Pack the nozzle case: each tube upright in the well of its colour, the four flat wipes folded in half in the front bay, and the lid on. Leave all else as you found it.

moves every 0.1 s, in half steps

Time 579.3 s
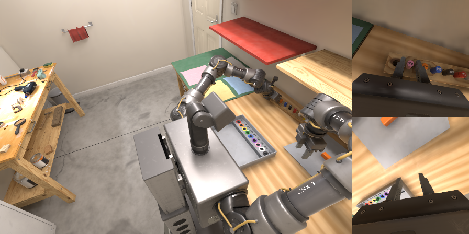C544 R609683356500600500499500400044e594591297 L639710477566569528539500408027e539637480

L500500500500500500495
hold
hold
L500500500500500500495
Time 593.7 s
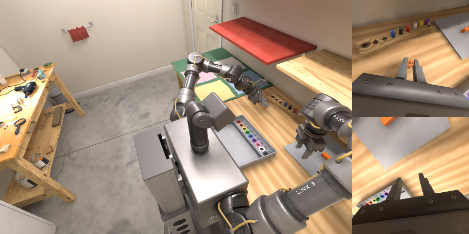C544 R609683356500600500499500400044e594591297 L609697449568570476466501406015e510634493

L457494471497536500500
L454496471500536500500
L453496473500536500500
L454496471500536500500
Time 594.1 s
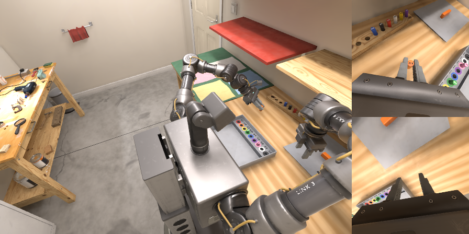C544 R609683356500600500499500400044e594591297 L601696444560569461445500416015e502636496

L454496471499536502500
L454496471499536502500e482496503
L453496473500536500500
L453496473500534500500
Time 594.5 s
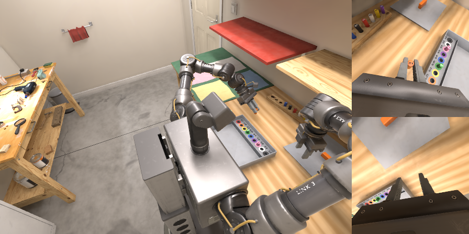C544 R609683356500600500499500400044e594591297 L590695437546569445423500436015e498636496

L453496473500536500500
L450496473500536500500
L442500470502534501500
L435506466500532503500
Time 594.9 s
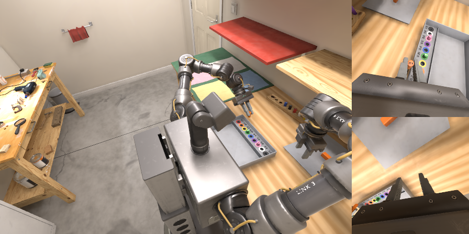C544 R609683356500600500499500400044e594591297 L578695431531570435409500457015e496636497

L435514469499526502500e486504502
L443526472500520500500e483506505
L465536483
L485542493500504500500
